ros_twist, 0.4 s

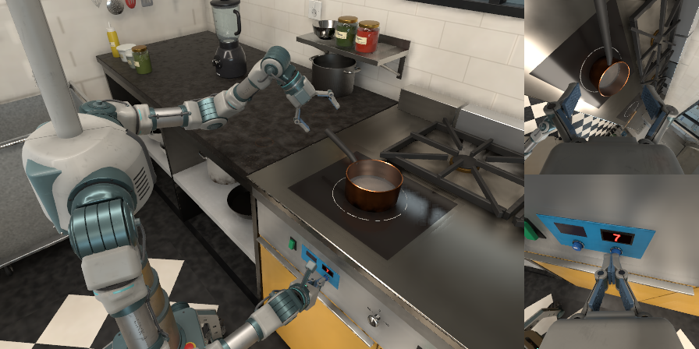R 524 -207 748, 77 45 -46, 51 -86 1, 0. L 642 39 1153, 57 -27 -78, 76 -20 62, 96. Base. Camera 147 -785 1654, 27 76 -59, 93 -37 -4

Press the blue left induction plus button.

right_twist: {linear: {x: 0.007, y: 0.004, z: 0.000}, angular: {x: 0.00, y: 0.00, z: 0.00}}
right_gripper: {position: 0.000}
left_twist: {linear: {x: 0.000, y: 0.000, z: 0.000}, angular: {x: 0.00, y: 0.00, z: 0.00}}
left_gripper: {position: 0.096}
cmd_vel: {linear: {x: 0.000, y: 0.000}, angular: {z: 0.000}}
